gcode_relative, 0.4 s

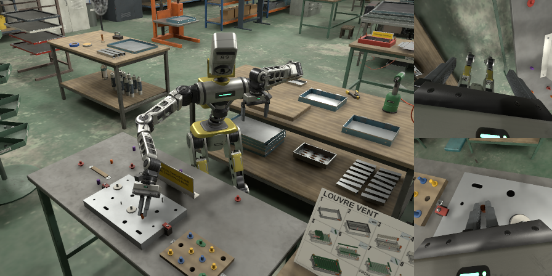R 623 -574 66, 64 -38 -67, -51 -86 0, 12. L 402 34 312, 0 0 -100, 0 -100 0, 110. Base. Camera 1734 -683 1051, -82 29 -50, 33 94 0

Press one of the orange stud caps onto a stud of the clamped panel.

T1 G91 G1 X0.1 Y-0.2 Z-10.0 A0.0 B0.0 C0.0 S0.2
